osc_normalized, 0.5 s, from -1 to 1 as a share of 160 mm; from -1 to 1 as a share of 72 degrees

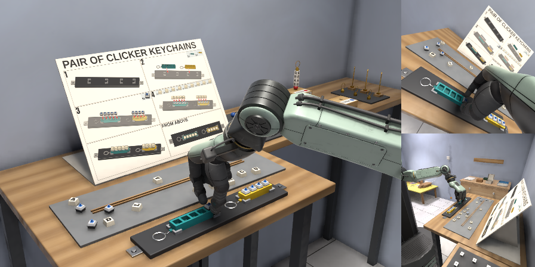R 482 252 41, 4 -3 -100, 100 4 4, 9, tips 19 37 148, 21 76 150, 8 53 79, -13 50 71. Base. Camera -148 647 486, 80 -47 -38, -51 -86 0

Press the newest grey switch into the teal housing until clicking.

[0.097, -0.001, 0.119, 0.000, -0.002, -0.006, 0.85, 0.000, 0.000, 0.000, 0.000, 0.000, 0.000, 0.000, -0.010, 0.034, 0.000, -0.007, 0.037, 0.000, 0.000, 0.000]
